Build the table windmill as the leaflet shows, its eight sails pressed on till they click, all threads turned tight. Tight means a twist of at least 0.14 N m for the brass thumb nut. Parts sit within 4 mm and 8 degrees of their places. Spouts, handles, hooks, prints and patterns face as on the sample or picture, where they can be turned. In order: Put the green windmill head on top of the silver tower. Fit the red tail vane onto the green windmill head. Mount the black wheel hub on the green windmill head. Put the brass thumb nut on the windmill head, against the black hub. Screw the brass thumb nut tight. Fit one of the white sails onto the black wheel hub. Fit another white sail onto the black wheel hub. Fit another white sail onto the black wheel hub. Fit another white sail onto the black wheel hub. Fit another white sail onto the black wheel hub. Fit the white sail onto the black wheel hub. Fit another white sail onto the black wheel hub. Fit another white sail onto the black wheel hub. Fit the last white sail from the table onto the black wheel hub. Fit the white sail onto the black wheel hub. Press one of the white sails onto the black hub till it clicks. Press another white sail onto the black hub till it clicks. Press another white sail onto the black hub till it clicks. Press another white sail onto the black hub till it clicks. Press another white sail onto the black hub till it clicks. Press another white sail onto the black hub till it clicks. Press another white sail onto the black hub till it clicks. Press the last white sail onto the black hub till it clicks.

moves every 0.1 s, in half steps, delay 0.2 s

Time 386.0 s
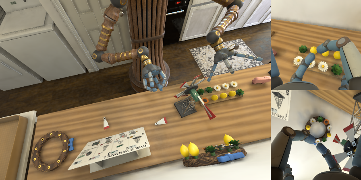C562 R521678342531527409590460518012t500484663i646500657m500516663r356500660e406692438 L649685373539538417448435445013t500516663i646500658m500484663r354500658e684654515

R452512478527512476500e492498507
R452512478527514476500
R454514478528514478500
R453514476527516481500
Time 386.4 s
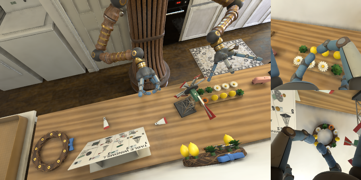C562 R511681337529541413582443501012t500484663i646500657m500516663r356500660e404692441 L649685373539538417448435445013t500516663i646500658m500484663r354500658e684654515

R453514476527516481500
R456514477526518479500
R456514477526520479500
R456516477525520481500
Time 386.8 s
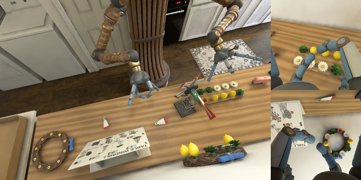C562 R501685332527554420570432479012t500484663i646500657m500516663r357500660e404693442 L649685373539538417448435445013t500516663i646500658m500484663r354500658e684654515

R456514477526520483500e503492481
R453514476526520483500e502488478
R453516476526522483500e504490479
R456516477524524484500e506490478
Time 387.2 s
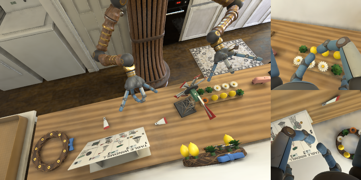C562 R491689327524565428555430455012t500484663i646500657m500516663r357500660e406693440 L649685373539538417448435445013t500516663i646500658m500484663r354500658e684654515

R457514479524524486500
R455514479524524486500
R452516478523526487500
R455516479523526487500
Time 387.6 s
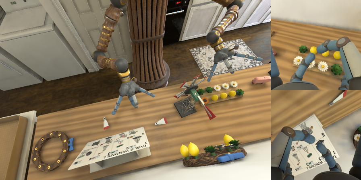C562 R482693322521575438537435434012t500484663i646500657m500516663r357500660e407691436 L649685373539538417448435445013t500516663i646500658m500484663r354500658e684654515

R453514480523526488500
R454514482523528488500
R454514482522528491500e500478472
R454514482522528491500e499476470
